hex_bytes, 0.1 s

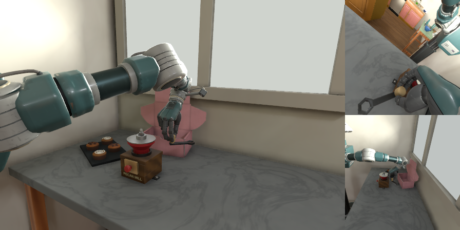R 3 261 753, 0 100 1, -48 1 -88, 15, tips 15 31 124, 24 62 126, 6 61 125, -10 43 56, -22 42 51. Base. Camera 398, 0 23 97, 100 -1 0

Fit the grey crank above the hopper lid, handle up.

7DE8607B07E97F8702FD8800800800800800800800800800800800800800800800800800800
